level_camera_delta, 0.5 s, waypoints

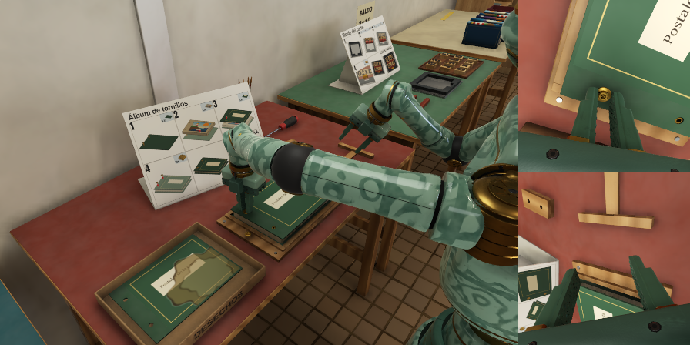R 267 600 1011, -44 85 28, 74 52 -43, 54. L -58 671 802, 1 100 0, 84 -1 -54, 14. Base. Camera 1554, -2 57 82, 100 3 0

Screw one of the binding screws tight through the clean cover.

R500501500 L500502500500501500500 B500500500
